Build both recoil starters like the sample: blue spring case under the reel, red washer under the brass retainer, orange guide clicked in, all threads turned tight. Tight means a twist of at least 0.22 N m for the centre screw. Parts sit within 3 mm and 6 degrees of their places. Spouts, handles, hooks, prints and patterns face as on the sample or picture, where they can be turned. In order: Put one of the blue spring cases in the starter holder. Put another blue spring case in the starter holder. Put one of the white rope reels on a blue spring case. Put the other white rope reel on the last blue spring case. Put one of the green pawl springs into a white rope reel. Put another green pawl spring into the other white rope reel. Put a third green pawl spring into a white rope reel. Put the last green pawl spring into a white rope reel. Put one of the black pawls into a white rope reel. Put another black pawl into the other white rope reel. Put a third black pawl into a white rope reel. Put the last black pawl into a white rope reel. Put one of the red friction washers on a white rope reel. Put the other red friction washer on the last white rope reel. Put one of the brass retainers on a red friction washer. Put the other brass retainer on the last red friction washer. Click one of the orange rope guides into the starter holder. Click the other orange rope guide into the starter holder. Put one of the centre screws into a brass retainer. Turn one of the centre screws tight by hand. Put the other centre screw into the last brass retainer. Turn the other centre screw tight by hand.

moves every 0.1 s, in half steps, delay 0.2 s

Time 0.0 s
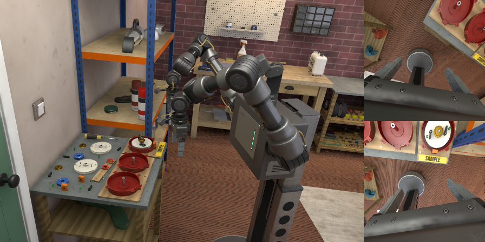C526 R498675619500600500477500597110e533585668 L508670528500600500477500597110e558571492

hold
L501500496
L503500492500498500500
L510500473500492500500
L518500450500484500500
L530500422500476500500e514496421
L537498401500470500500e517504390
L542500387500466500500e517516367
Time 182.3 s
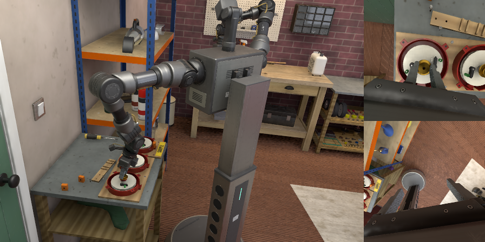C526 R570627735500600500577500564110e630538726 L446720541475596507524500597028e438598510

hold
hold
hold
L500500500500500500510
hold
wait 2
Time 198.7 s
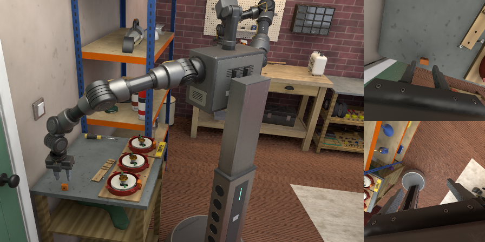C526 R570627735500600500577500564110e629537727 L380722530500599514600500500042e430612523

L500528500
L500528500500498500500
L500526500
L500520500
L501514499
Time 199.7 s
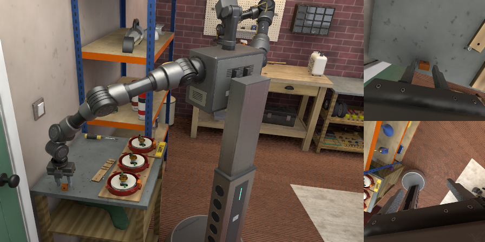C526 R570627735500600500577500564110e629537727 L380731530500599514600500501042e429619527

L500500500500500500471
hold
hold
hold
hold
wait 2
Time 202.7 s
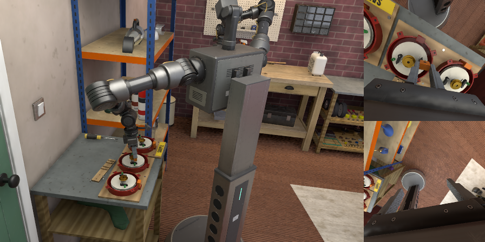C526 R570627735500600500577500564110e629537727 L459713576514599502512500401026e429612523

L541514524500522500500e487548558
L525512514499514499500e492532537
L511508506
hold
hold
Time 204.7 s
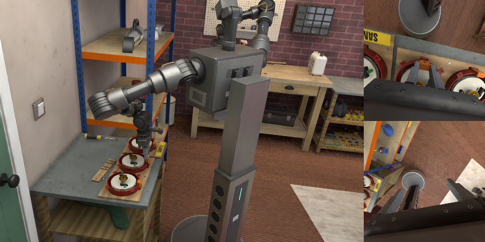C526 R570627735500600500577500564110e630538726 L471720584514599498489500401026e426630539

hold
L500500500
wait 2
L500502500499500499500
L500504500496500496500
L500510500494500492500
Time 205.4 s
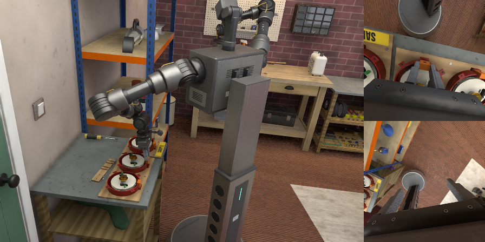C526 R570627735500600500577500564110e630538726 L471722584514599498489500401026e426631539

L499514501491500489500
L500516500493500490500
L500512500494500492500
L500508500
hold
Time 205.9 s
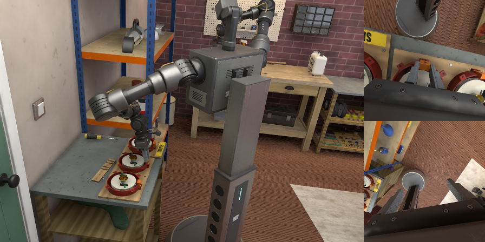C526 R570627735500600500577500564110e630538726 L471724584521597493488495401026e426632541

L499502501
L497502503
L496502504
L496502504
L497504503501500504500
L500504503503500506500
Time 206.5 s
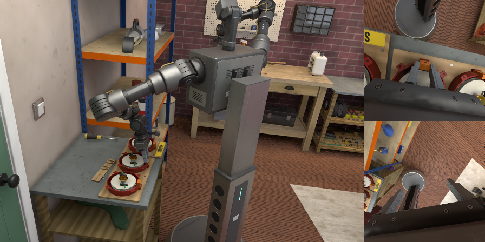C526 R570627735500600500577500564110e630538726 L470725584523597492488495401026e426633542

L500504500507500510500
L501504499510500513500
L503504497510500510500
L503504497507500507500
hold
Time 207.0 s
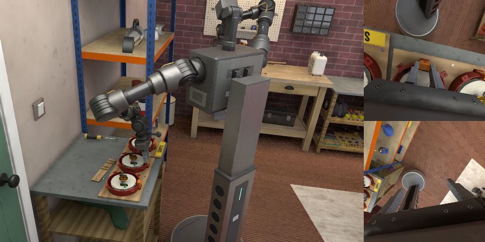C526 R570627735500600500577500564110e630538726 L470726584518598495488497401026e427633540

hold
hold
L500506500
L500510500
L500514500
L500516500
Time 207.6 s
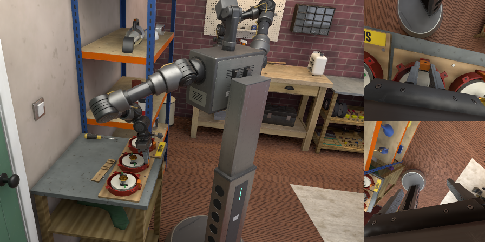C526 R570627735500600500577500564110e630538726 L471726584515599498488500401026e427633539

hold
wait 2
L500510500
L500506500
L500500500
L500496500
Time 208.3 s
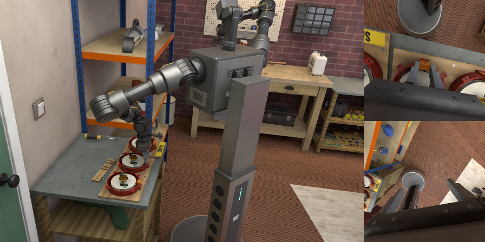C526 R570627735500600500577500564110e629538726 L471726584514599498488500401026e427633539

hold
hold
hold
L500496500500500500510
L500496500500500500509
hold
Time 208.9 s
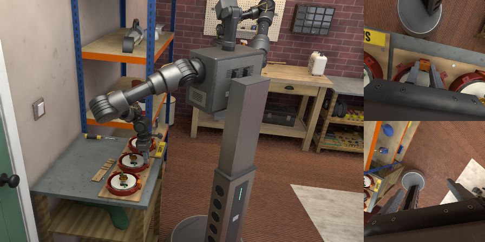C526 R570627735500600500577500564110e630538726 L471726584514599498488500401026e427633539

hold
hold
L500494500
L499486499500498500500
L494470497500492500500
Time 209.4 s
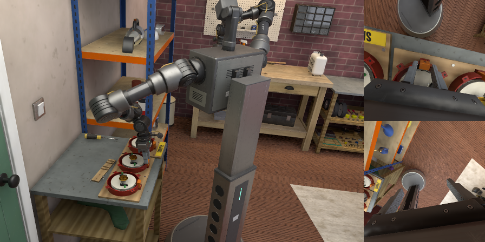C526 R570627735500600500577500564110e630538726 L471726584514599498488500401035e427633539

L486456492499484501491
L472458483496470501500
L455468475493454504500
L438484463492438506500
L426494458493428507500
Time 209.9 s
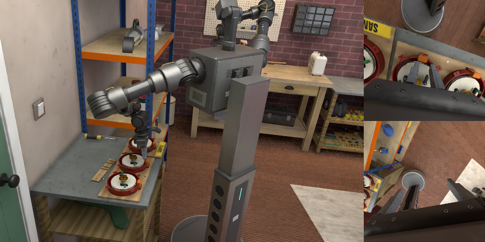C526 R570627735500600500577500564110e630538726 L467718582513599499502498400026e426627536

L419500453493420507500
L419500453493418507500
L419500453493416507500
L418500455494416508500
L416502453496416507500
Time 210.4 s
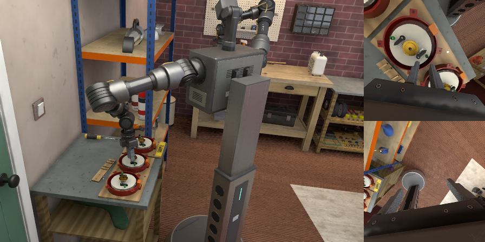C526 R570627735500600500577500564110e630538726 L449717571509600499560494420026e429614524

L416504453496418507500
L421514455499420507500
L426522458499424507500
L435530461499432507500
L448532470499446504500
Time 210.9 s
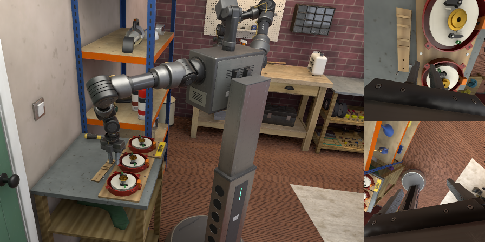C526 R570627735500600500577500564110e630538726 L430718561503600500597497476026e432605518

L462528479500460503500
L475522486500474503500
L486514492500486503500
hold
L499502499500498500500
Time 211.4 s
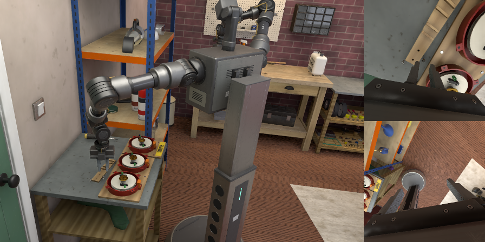C526 R570627735500600500577500564110e630538726 L419725555500600500599500513026e432606518

L500500500
hold
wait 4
L501502501
L501508501
L501516501
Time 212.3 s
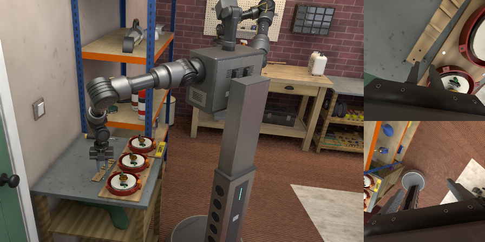C526 R570627735500600500577500564110e630538726 L419725554500600500599500515026e432607518

L500522500
L500524500
L500526500
L501522501
L500518500
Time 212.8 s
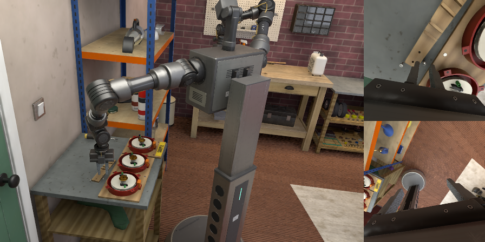C526 R570627735500600500577500564110e630538726 L419730555500600500599500515026e431610519

L500512500
L500510500
hold
hold
L500500500
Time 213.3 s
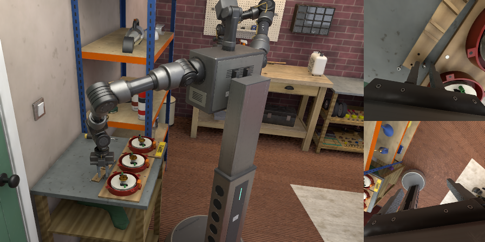C526 R570627735500600500577500564110e630538726 L419733555500600500599500515026e431613521

L500500500500500500482
hold
hold
hold
hold
hold
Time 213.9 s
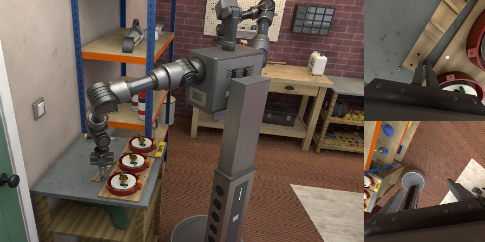C526 R570627735500600500577500564110e630538726 L419734555500600500599500515010e431613521

L500500500500500500497
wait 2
L500494500
L500486500
L503468500500496500500
L508450497500490500500
L517432491500476500500
L527422484500460500500
L538422479500442500500
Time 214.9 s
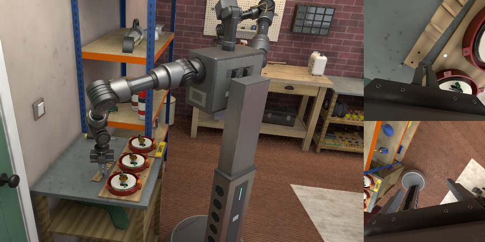C526 R570627735500600500577500564110e630538726 L419728555500600500598500517010e432609519

L547428476500428500500e528436463
L551446474500420500500
L552466473500416500500
L554484472500414500500
L554496472501414499500
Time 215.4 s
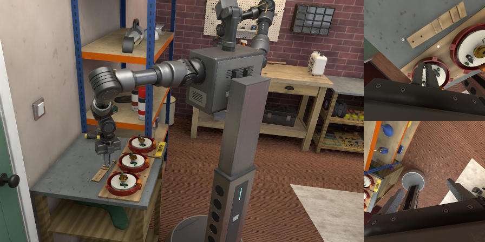C526 R570627735500600500577500564110e630538726 L428711550499600500579500561010e437594511

L551500474501418499500
L548500474501424499500
L542500477500432500500
L537502480500442500500
L528506486500458500500
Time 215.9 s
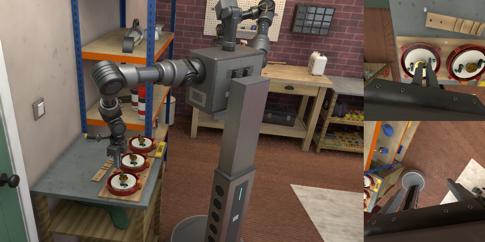C526 R570627735500600500577500564110e630538726 L441709544500600500524500597010e441588508

L518510490500472500500
L508510494500484500500
L504508499
hold
L501502501500500500500
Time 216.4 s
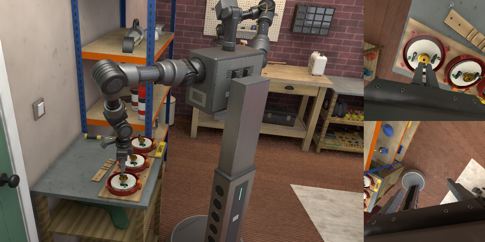C526 R570627735500600500577500564110e630538726 L447711540500600500490500600010e441587508

hold
L500500500
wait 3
L500502500
L500506500
L500514500
L500522500
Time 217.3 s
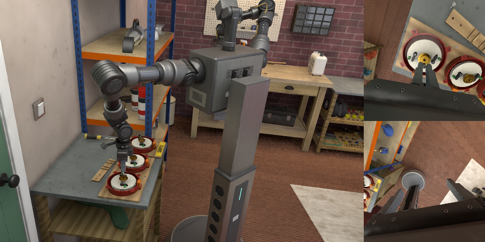C526 R570627735500600500577500564110e630538726 L447712540500600500489500599010e441588508

L500524500
L500524500
L500518500
L500512500
L500506500
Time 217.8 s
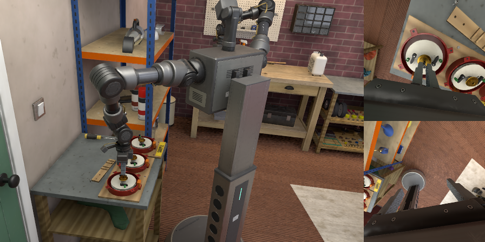C526 R570627735500600500577500564110e630538726 L447716540500600500489500599010e439592509

L500504500
hold
hold
hold
L500502500
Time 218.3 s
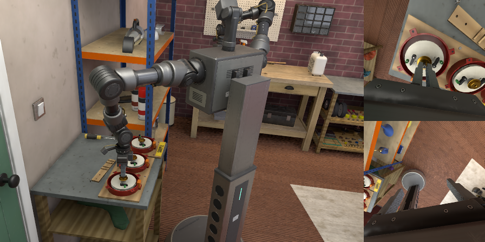C526 R570627735500600500577500564110e630538726 L447718540500600500489500599010e439593510

L501504501
L501508501
L500512500
L499512499
L501508499
L500504500
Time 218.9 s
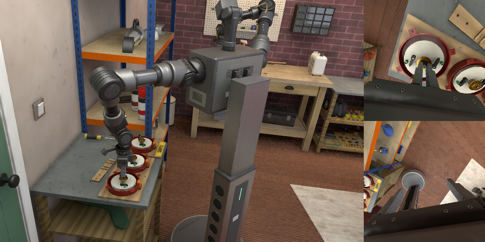C526 R570627735500600500577500564110e630538726 L447720540500600500489500599010e438594510

hold
hold
L500504500500526500500
L500504500500556500500
L500504500500588500500
L500504500500606500500
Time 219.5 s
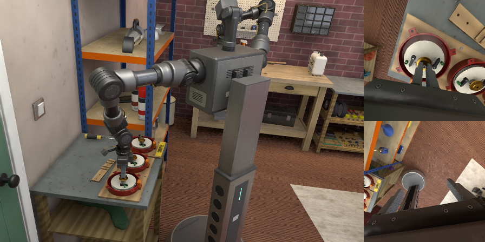C526 R570627735500600500577500564110e630538726 L447720540500600500493500600010e438595510

L500504500500620500500
L500504500500622500500
L500504500500622500500
L500504500500622500500
L500504500500622500500e503504494
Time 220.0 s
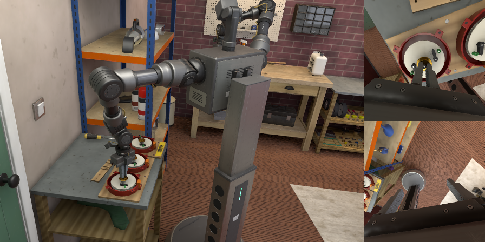C526 R570627735500600500577500564110e630538726 L447720540500600500570500572010e438595511

L500504500500622500500
L499504499500622500500
L499504499500620500500
L499504499500622500500
L499504499499622501500
